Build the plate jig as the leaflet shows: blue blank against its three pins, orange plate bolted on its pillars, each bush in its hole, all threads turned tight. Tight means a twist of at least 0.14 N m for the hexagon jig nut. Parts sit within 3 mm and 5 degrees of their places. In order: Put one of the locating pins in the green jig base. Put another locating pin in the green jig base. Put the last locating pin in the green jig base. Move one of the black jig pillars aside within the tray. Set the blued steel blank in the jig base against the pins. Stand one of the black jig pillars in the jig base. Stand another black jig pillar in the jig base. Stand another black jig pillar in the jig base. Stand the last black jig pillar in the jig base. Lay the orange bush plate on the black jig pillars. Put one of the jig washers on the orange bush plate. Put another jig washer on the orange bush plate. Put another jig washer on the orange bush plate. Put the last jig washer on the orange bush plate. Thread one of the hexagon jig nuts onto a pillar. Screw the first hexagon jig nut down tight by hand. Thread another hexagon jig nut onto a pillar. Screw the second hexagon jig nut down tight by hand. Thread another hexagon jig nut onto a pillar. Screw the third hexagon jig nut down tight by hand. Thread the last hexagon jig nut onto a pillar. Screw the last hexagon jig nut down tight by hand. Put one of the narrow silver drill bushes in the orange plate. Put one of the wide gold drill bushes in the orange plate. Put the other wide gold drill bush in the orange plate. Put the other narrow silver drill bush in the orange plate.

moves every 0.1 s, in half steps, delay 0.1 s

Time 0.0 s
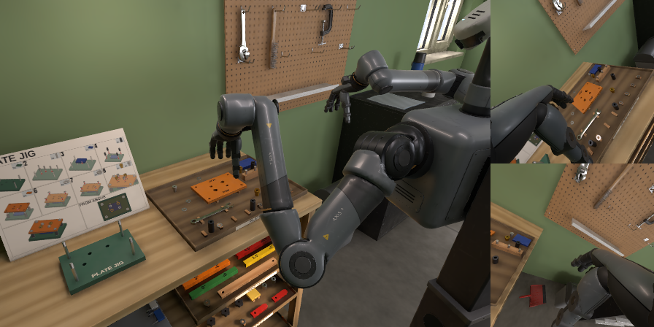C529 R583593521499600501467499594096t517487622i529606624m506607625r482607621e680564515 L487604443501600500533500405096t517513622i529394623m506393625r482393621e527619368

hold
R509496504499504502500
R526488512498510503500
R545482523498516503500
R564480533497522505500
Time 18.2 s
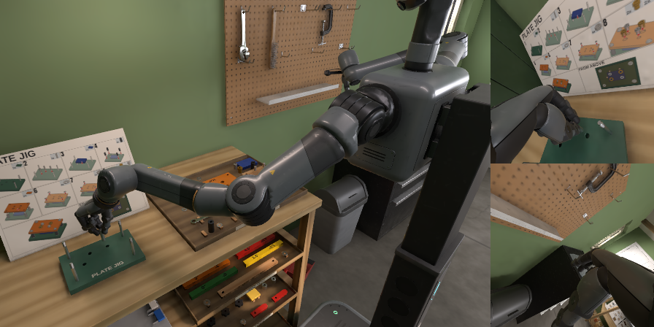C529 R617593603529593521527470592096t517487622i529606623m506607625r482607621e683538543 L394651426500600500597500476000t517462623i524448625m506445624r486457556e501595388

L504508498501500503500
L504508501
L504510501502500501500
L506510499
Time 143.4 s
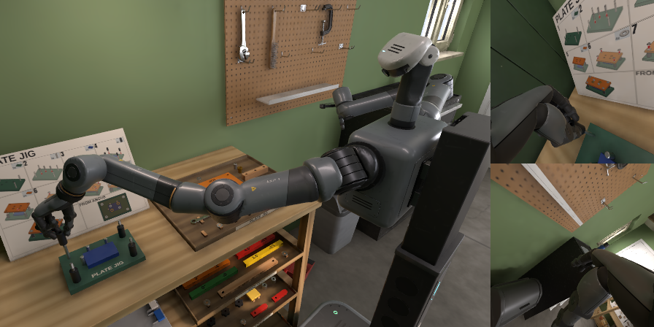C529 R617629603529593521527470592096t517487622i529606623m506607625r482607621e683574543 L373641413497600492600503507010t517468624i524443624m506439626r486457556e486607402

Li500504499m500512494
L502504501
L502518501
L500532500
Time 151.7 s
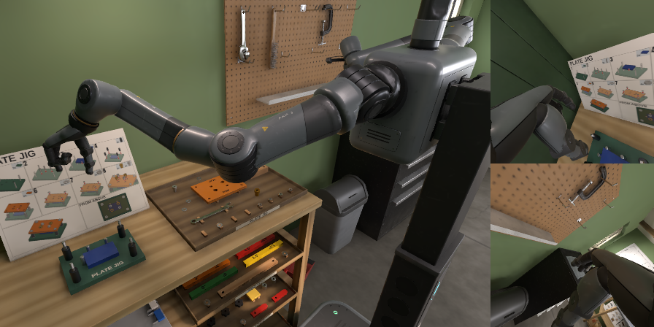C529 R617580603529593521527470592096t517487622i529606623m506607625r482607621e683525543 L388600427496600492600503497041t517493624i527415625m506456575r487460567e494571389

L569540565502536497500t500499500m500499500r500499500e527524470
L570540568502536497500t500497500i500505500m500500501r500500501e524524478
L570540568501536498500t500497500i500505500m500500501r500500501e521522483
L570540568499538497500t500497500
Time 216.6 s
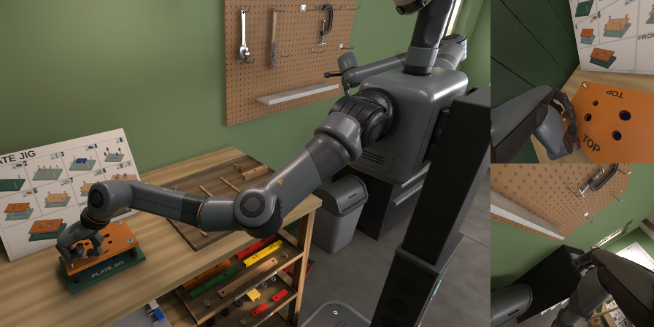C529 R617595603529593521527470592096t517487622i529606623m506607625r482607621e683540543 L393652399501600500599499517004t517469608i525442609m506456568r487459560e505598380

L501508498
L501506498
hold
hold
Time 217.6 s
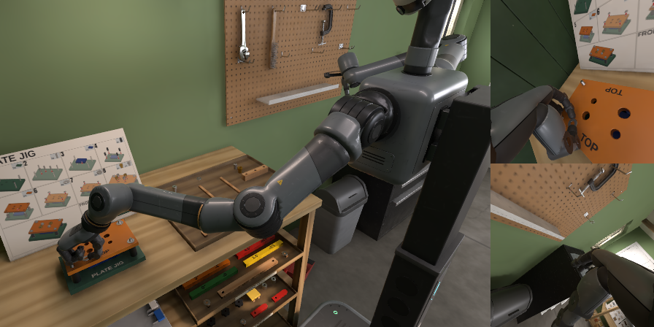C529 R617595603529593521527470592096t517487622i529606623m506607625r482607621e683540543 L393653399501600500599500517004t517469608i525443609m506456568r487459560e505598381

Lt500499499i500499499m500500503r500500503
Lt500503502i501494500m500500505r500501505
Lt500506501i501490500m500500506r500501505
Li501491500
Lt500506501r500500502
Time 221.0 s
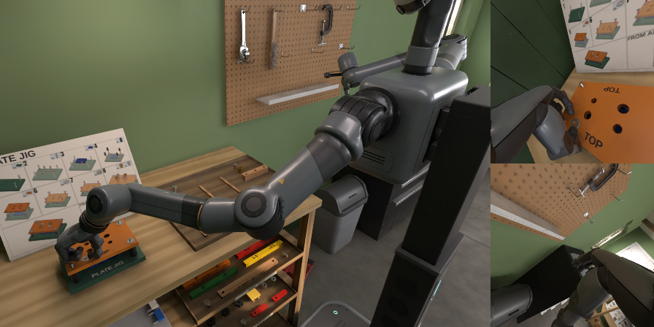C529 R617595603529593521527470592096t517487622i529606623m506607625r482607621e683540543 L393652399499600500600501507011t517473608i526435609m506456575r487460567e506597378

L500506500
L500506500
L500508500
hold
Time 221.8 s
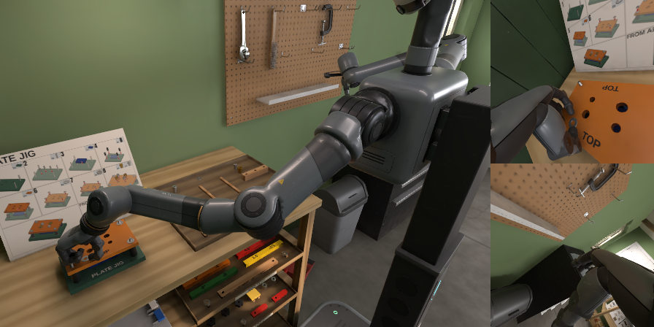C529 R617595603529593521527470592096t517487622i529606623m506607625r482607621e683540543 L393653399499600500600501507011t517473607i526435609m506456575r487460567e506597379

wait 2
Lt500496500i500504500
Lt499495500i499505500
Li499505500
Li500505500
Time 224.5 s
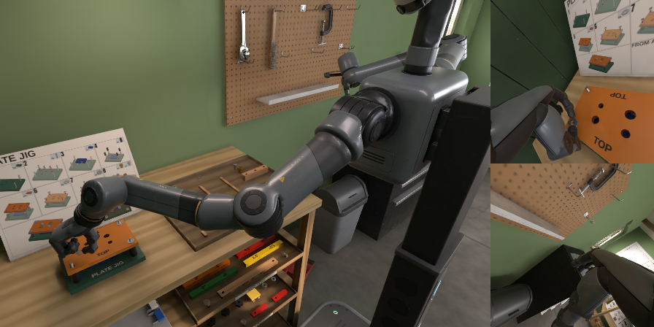C529 R618595603529593521527470592096t517487622i529606623m506607625r482607621e683540543 L392645396499600500600501507006t517471608i525441609m506456566r487459559e504594378

L481506471
L488514482498500499500
L494514491
L499514497
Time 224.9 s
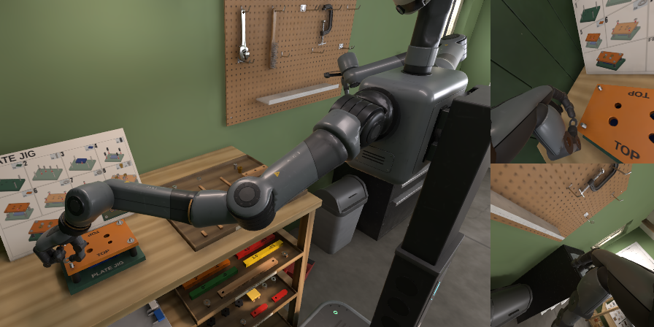C529 R617595603529593521527470592096t517487622i529606623m506607625r482607621e683540543 L387646390500600499600500507006t517471608i525441609m506456566r487459559e501592381

L500510500
L500506500
hold
L500502500
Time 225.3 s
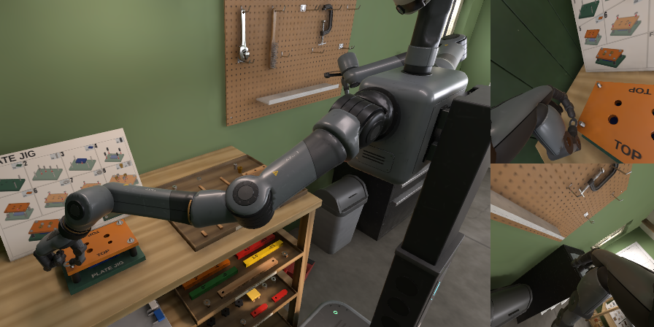C529 R617595603529593521527470592096t517487622i529606623m506607625r482607621e683540543 L387649390500600499600500507006t517471608i525441609m506456566r487459559e501592382

hold
hold
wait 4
L502500501
L501502506
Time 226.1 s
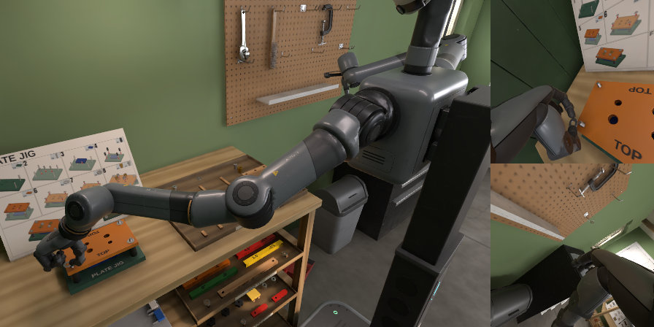C529 R617595603529593521527470592096t517487622i529606623m506607625r482607621e683540543 L387649390500600499600500507006t517471608i525441609m506456566r487459559e501592382

L501504510
L501506510
L501506510
hold
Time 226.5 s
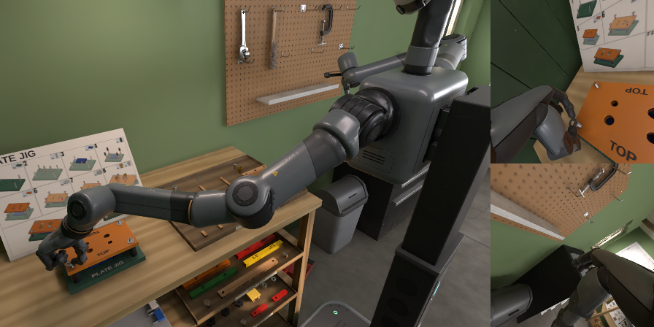C529 R617595603529593521527470592096t517487622i529606623m506607625r482607621e683540543 L387650391500600499600500507006t517471608i525441609m506456566r487459559e501593382

L501502503
L502504501
L500508500
L500512500
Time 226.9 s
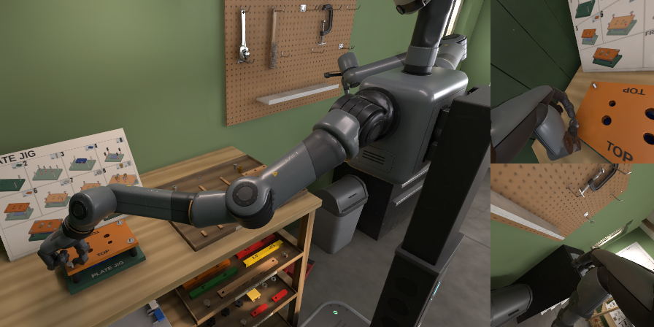C529 R617595603529593521527470592096t517487622i529606623m506607625r482607621e683540543 L387651392500600499600500507006t517471608i525441609m506456566r487459559e501593383

L500512500
L500512500
L500508500
L501506498
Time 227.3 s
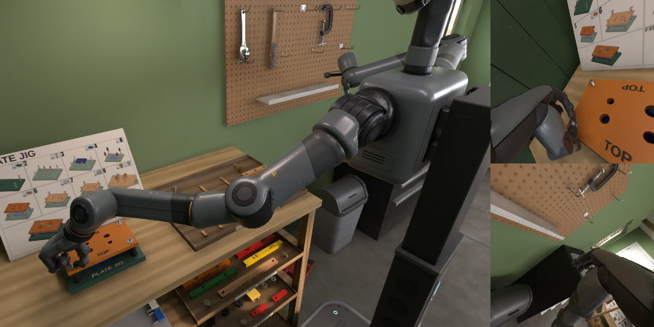C529 R617595603529593521527470592096t517487622i529606623m506607625r482607621e683540543 L387653392500600499600500507006t517471608i525441609m506456566r487459559e501594384

L501504498
hold
L500500500
hold
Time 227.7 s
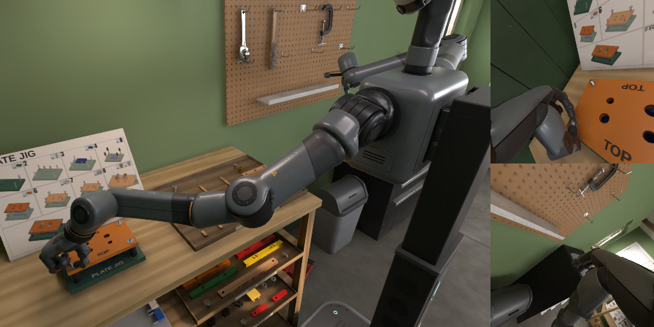C529 R618595603529593521527470592096t517487622i529606623m506607625r482607621e683540543 L387653392500600499600500507006t517471607i525441609m506456566r487459559e501594384

hold
hold
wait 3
Lt500497499i500503499r500499499
Lt500499500i500501500r500499500
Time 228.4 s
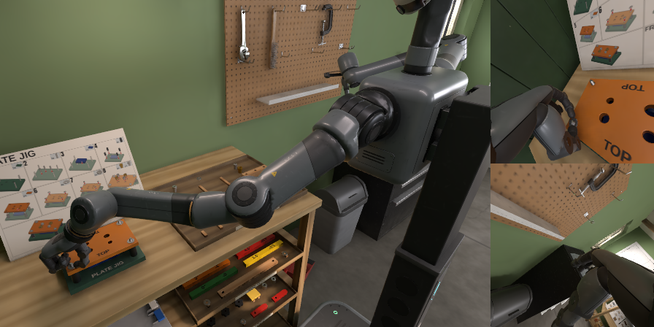C529 R617595603529593521527470592096t517487622i529606623m506607625r482607621e683540543 L387653392500600499600500507006t517471608i525441609m506456566r487459559e501594384

Lt500501500i500499500r500501500
Lt500502500i500498500r500501501
Lt500503500i500497500
Lt500503500i500497500
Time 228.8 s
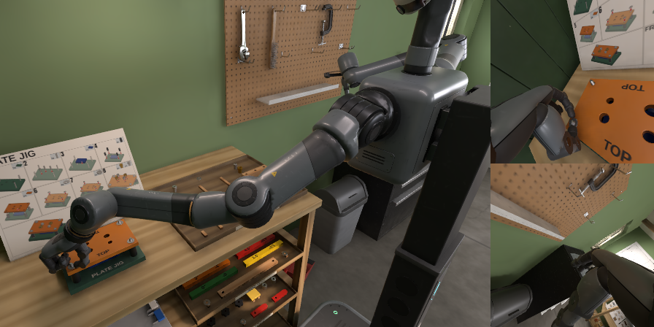C529 R617595603529593521527470592096t517487622i529606623m506607625r482607621e683540543 L387653392500600499600500507007t517471607i525440609m506456566r487459559e501594384

Lt501504500i501493500m500500501r500500501
Lt501502500i501493500m500500505r500501504
Li500496500m500500506r500501505
Lt500499500m500500506r500500505
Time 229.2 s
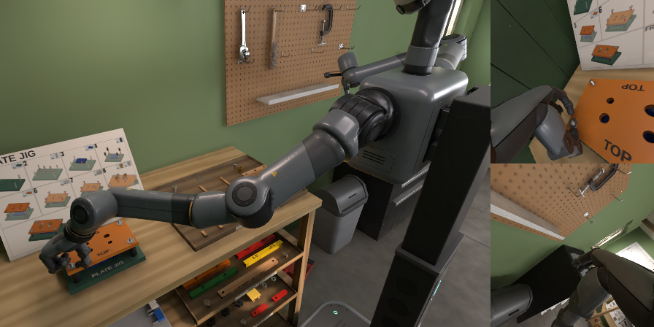C529 R617595603529593521527470592096t517487622i529606623m506607625r482607621e683540543 L387653392500600499600500507014t517475607i526433609m506456568r487459561e501594384

Li500501500m500500504r500500504
hold
hold
L500480500t500499500i500501500m500500501
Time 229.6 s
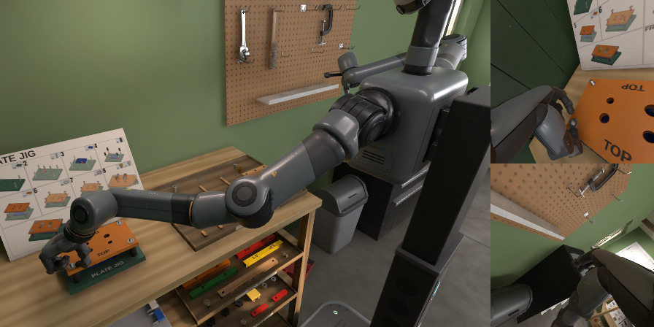C529 R617595603529593521527470592096t517487622i529606623m506607625r482607621e683540543 L387653392500600499600500507014t518475607i526433609m506456574r487460566e501594384

L502460504t500497499i500503499m500500499r500500498
L510446521t500496499i500503499m500500497r500500497
L523448544t500499500i500500501m500500501r500500501
L536464572500496500500t500501501i500499501
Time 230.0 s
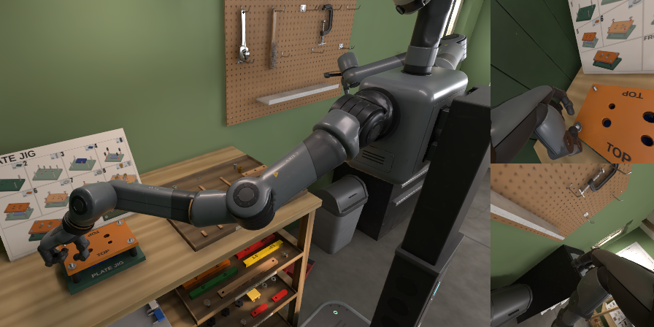C529 R617595603529593521527470592096t517487622i529606623m506607625r482607621e683540543 L388646394500600499600500507010t518472607i526435608m506456573r487460565e502593381

L544484592500494500500
L548500602500492500500
L548506602501492498500
L548508602501492498500
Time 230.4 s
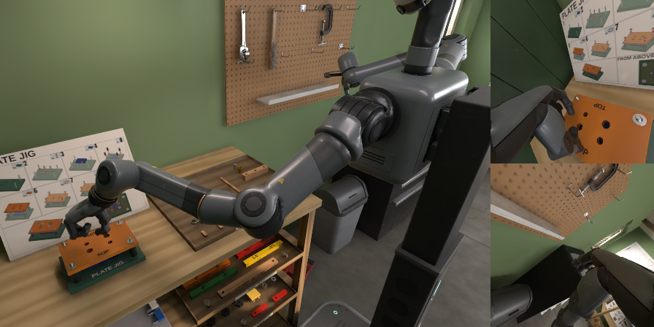C529 R617595603529593521527470592096t517487622i529606623m506607625r482607621e683540543 L397642412499600499599501511011t517473608i526435609m506456575r487460567e506597379

L548508602500494500500
L548508602500494500500e499522533
L548508602501492498500e496520538
L547508603501492498500e495520547
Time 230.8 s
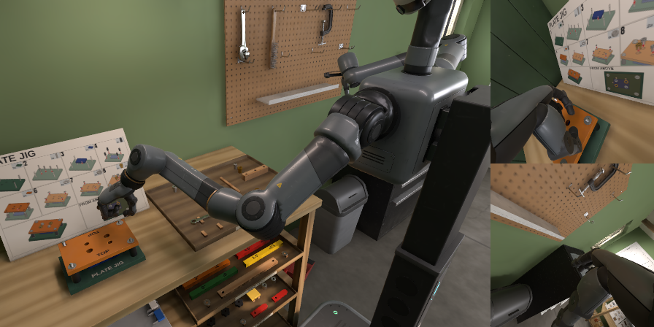C529 R617595603529593521527470592096t517487622i529606623m506607625r482607621e683540543 L408643434499600499599501516011t517473608i526434609m506456575r487460567e507603385

L548510602499492497500
L549508603500492500500
L549508603500492500500
L548508602501494498500
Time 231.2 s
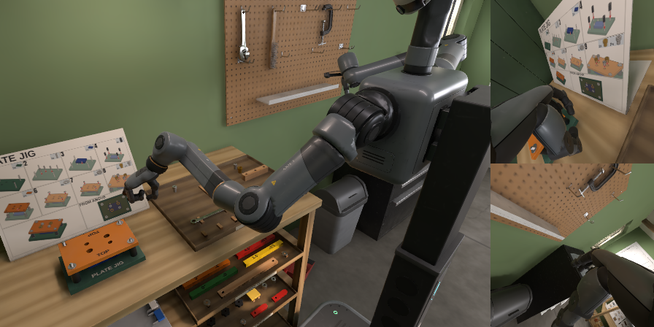C529 R617595603529593522527470592096t517487622i529606623m506607625r482607621e683540543 L418645456499600499597501522011t517473608i526434609m506456575r487460567e506608396

L546508600501494498500
L548508602500492500500
L548508602500492500500
L549508603500492500500e502498576
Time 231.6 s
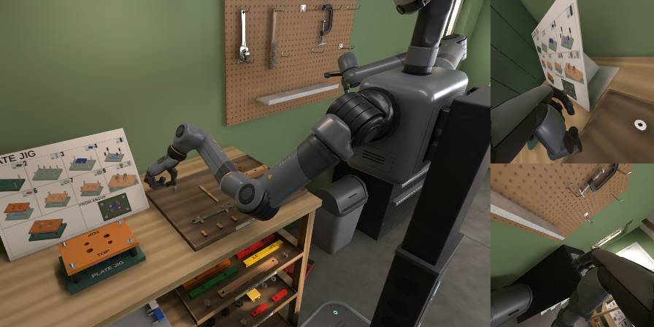C529 R617595603529593522527470592096t517487622i529606623m506607625r482607621e683540543 L429646478500600500596501528011t517473608i526434609m506456575r487460567e507611412

L548508602500492500500
L548508602500494500500
L549508603501494498500
L549512600501492498500
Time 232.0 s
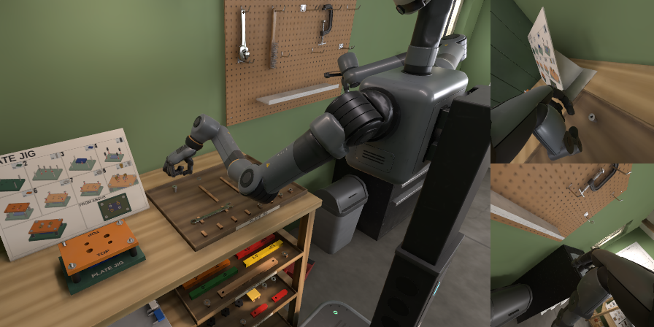C529 R617595603529593522527470592096t517487622i529606623m506607625r482607621e683540543 L439648500499600500594501533011t517473608i526434609m506456575r487460567e508610429

L547518599500492500500
L540528584500492500500
L533538565500494500500
L521546538500494500500
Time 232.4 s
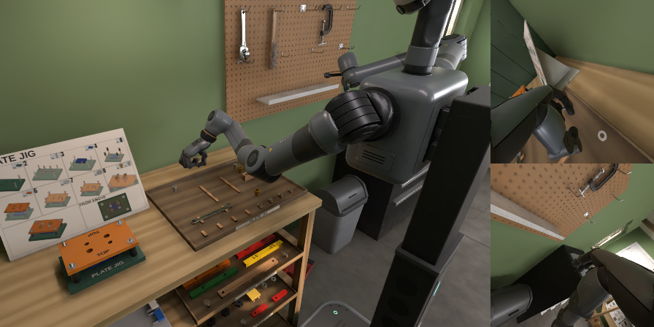C529 R617595603529593521527470592096t517487622i529606623m506607625r482607621e683540543 L449652520500600500592500539011t517473608i526434609m506456575r487460567e513605448

L508548517502492501500
L502540504503492499500
L502532501501494498500
L500520500500496500500
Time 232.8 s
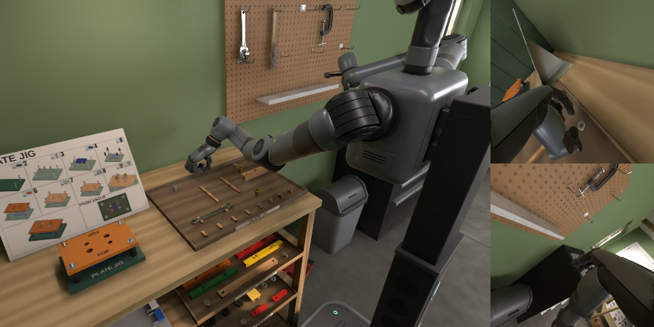C529 R617595603529593521527470592096t517487622i529606623m506607625r482607621e683540543 L452661526500600500590500544011t517473608i526434609m506456575r487460567e517602457

L500514500
L500508500
L500504500
hold
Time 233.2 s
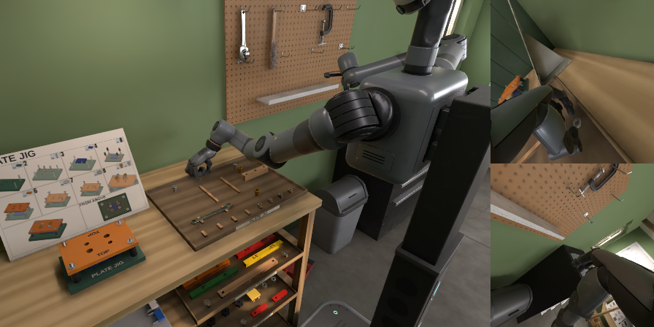C529 R617595603529593521527470592096t517487622i529606623m506607625r482607621e683540543 L452665526500600500589500545011t517473608i526434609m506456575r487460567e518601459

hold
hold
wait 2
L498502499
L496506499
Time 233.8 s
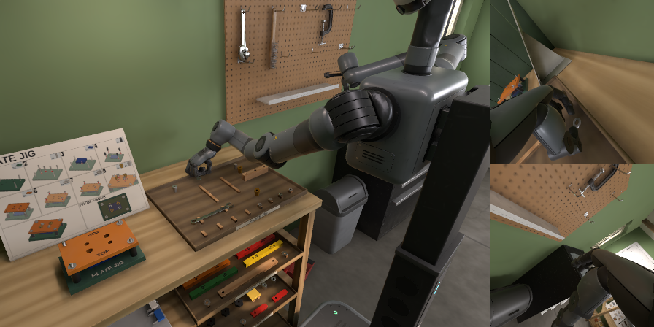C529 R617595603529593521527470592096t517487622i529606623m506607625r482607621e683540543 L452665526500600500589500545011t517473608i526434609m506456575r487460567e518601459

L496508499
L494508501
L497508501
L500508500
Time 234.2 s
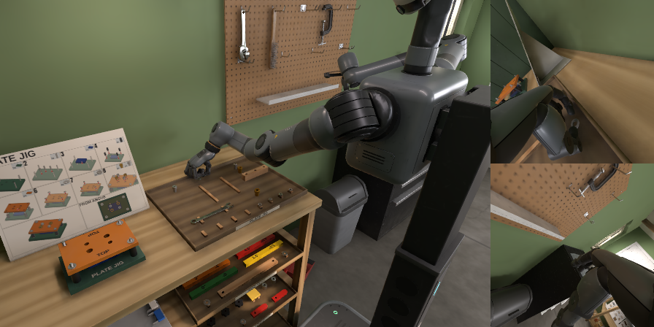C529 R617595603529593521527470592096t517487622i529606623m506607625r482607621e683540543 L451667526500600500589500545011t517473608i526434609m506456575r487460567e519600460

L500510500
L500508500
L500506500
L500506500
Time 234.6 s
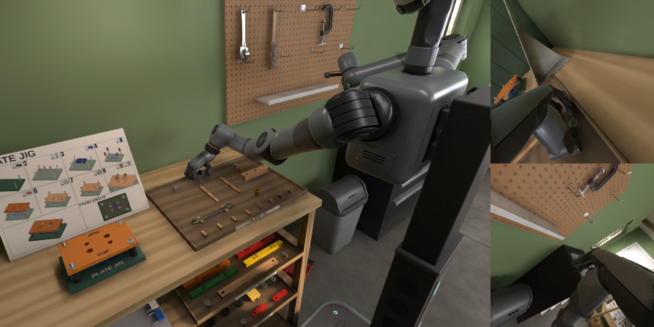C529 R617595603529593521527470592096t517487622i529606623m506607625r482607621e683540543 L451668526500600500589501545011t517473608i526435609m506456575r487460567e519599461

L500500500
hold
hold
hold
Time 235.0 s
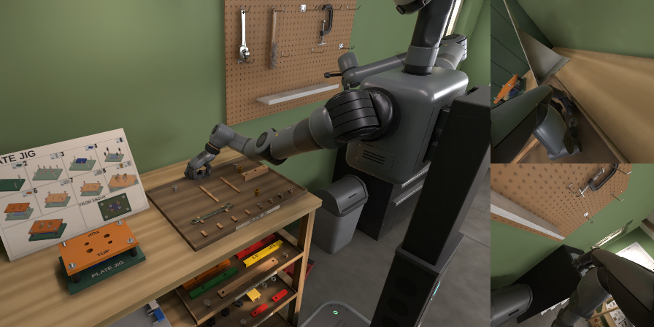C529 R617595603529593521527470592096t517487622i529606623m506607625r482607621e683540543 L451668526500600500589500545011t517473608i526435609m506456575r487460567e519599461

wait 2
Lt500496500i500504500
Lt500495500i500505500
Li500505500
L500502500i500505500
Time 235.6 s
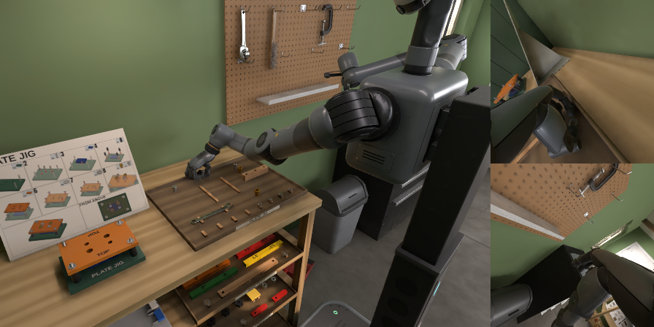C529 R617595603529593521527470592096t517487622i529606623m506607625r482607621e683540543 L450668526500600500589500545005t518469608i525439609m506456575r487460567e519599461

Li500505500
Lt500502499i500501499m500500499r500500499
L502504501501500498500t501499498i500502498m500500497r500500497
hold
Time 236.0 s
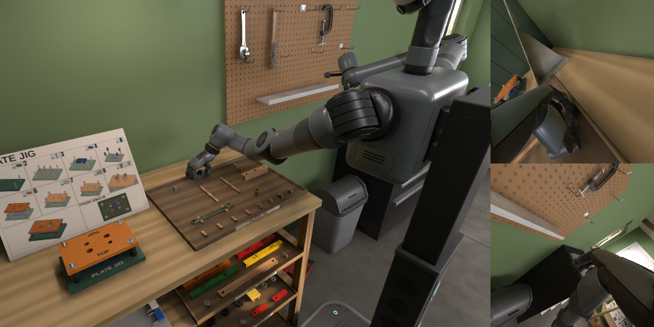C529 R617595603529593521527470592096t517487622i529606623m506607625r482607621e683540543 L450668526500600500589500545005t517470607i525441609m506456574r487460566e519599462

Lt501496499i500503499m500500497r500500497
Lt500496499m500500497r500500497
Lm500500497r500500497
Li500504499m500500497r500500497
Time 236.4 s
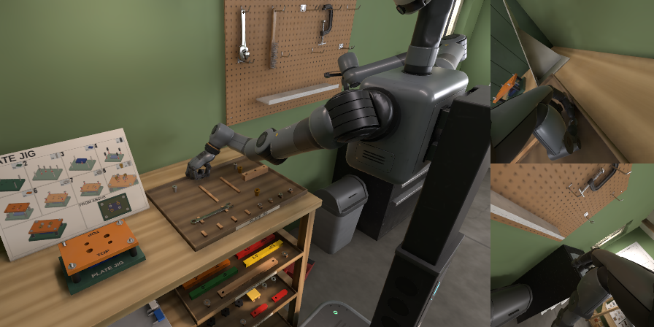C529 R617595603529593521527470592096t517487622i529606623m506607625r482607621e683540543 L451668526500600500589500545005t517470607i525441608m506456570r487460562e519599462

Lm500500497r500500497
hold
Lm500500497r500499499
L500498500
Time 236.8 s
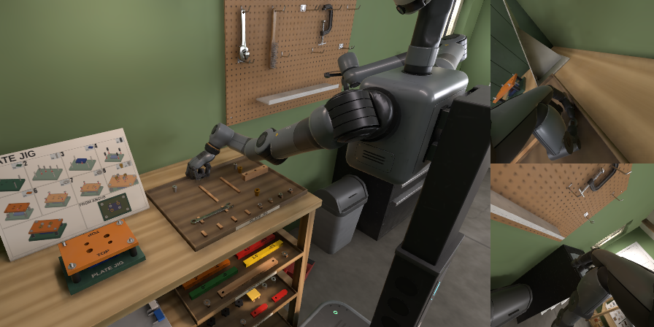C529 R617595603529593521527470592096t517487622i529606623m506607625r482607621e683540543 L451668526500600500589500545005t517470607i525441609m506456567r487460559e519599462

L500492500
L498484499m500499500r500499499
L499476497
L499468497
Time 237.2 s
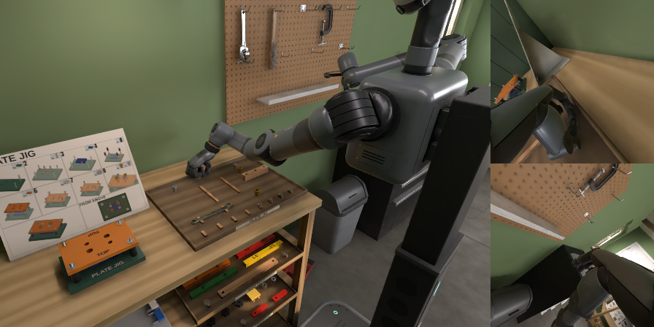C529 R617595603529593521527470592096t517487622i529606623m506607625r482607621e683540543 L451666526500600500589500545005t517470607i525441609m506456565r487458558e519600460

L496456492
L488448485
L479446467500500500500
L467448449500502500500
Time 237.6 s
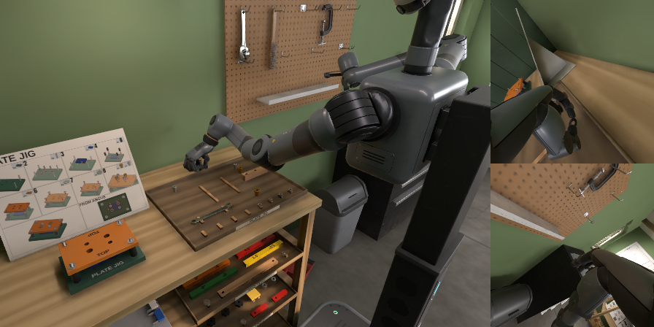C529 R618595603529593521527470592096t517487622i529606623m506607625r482607621e683540543 L449657524500600500589500545005t517470607i525441609m506455565r487458558e516602456

L454454428500504500500
L446462418500506500500
L443468412500506500500
L443470412499506502500e471506428
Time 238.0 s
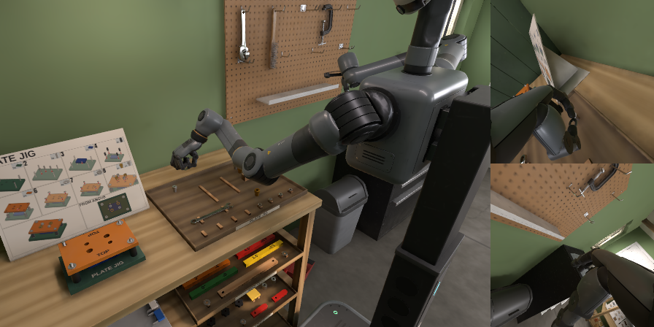C529 R617595603529593521527470592096t517487622i529606623m506607625r482607621e683540543 L439647508500600501591500542005t517470607i525441609m506455565r487458558e510606443

L443472412499506502500
L443472412500506500500
L443474412498506499500
L442472411498508499500
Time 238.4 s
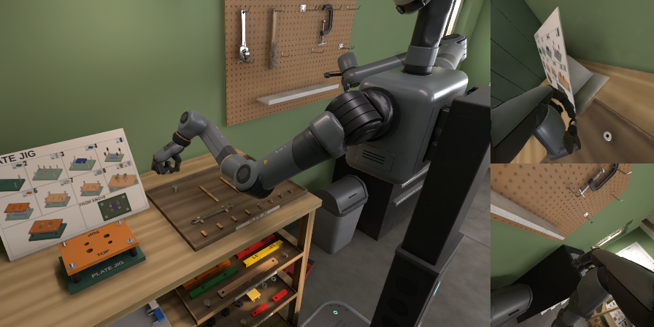C529 R617595603529593521527470592096t517487622i529606623m506607625r482607621e683540543 L427642489500600500592500538005t517470607i525441609m506455565r487458558e505607428

L443474412500508500500
L443472412502506501500e483486443
L445472413500506500500e483482446
L443472412499506502500e484480451
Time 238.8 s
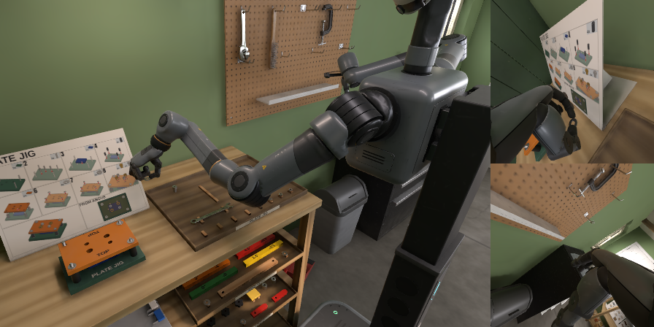C529 R617595603529593521527470592096t517487622i529606623m506607625r482607621e683540543 L414636470500600500594500533005t517470607i525441609m506455565r487458558e501605416

L442474413499506502500e487478455
L443474412500506500500
L445472413502508501500
L445472413502508501500
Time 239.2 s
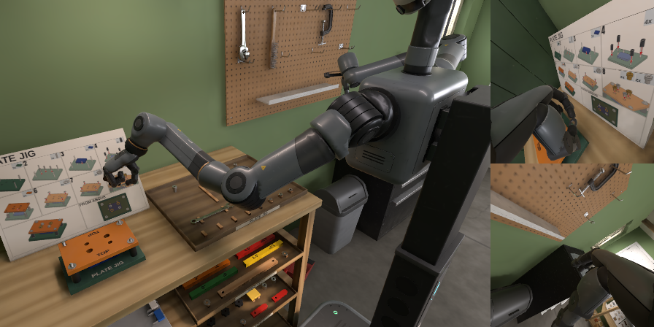C529 R617595603529593521527470592096t517487622i529606623m506607625r482607621e683540543 L402630452500600500596500528005t517470607i525441609m506455565r487458558e498600406

L443472412499506502500
L442472413499506502500
L444474415500506500500
L444474415500506500500
